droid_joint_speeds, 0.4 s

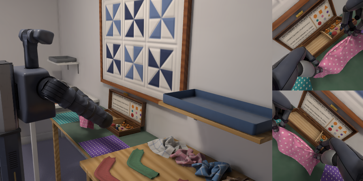R joints 52 11 -75 121 14 -108 82, 427 48 133, 8 7 -99, 100 1 8, 0, tips 19 53 123, 24 66 125, 5 55 125, -10 43 56, -22 42 51. L joints 86 71 -107 129 45 -43 59, 457 210 119, 2 -12 -99, -94 34 -6, 0, tips 16 -40 126, 18 -53 126, 6 -45 63, -10 -43 56, -22 -42 51. Torso joints 631. Base. Camera -485 -1408 705, 66 71 -23, 74 -68 1

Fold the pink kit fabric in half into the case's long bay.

[0.10, -0.05, 0.06, -0.05, 0.00, -0.02, -0.06, 1.00, 0.000, 0.000, 0.000, 0.000, 0.000, 0.000, 0.000, 0.000, 0.000, 0.000, 0.000, 0.000, 0.000, 0.000, 0.000, 0.12, 0.05, 0.10, -0.07, 0.19, 0.05, -0.18, 0.99, 0.000, 0.000, 0.000, 0.000, 0.000, 0.000, 0.000, 0.000, 0.000, 0.000, 0.000, 0.000, 0.000, 0.000, 0.000, 0.000, 0.000, 0.000, 0.000]
